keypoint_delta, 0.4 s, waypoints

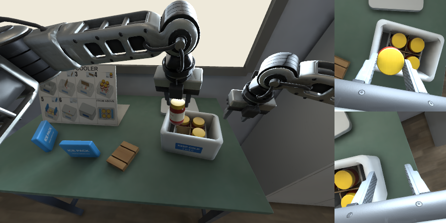R 255 286 312, 7 94 33, 98 0 -21, 54. L 34 210 300, 7 93 35, 98 0 -19, 47. Base. Camera 439, 0 64 77, 100 0 0

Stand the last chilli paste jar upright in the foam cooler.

R500500500499499500499500500 L524512488491500502511501498 B500500500
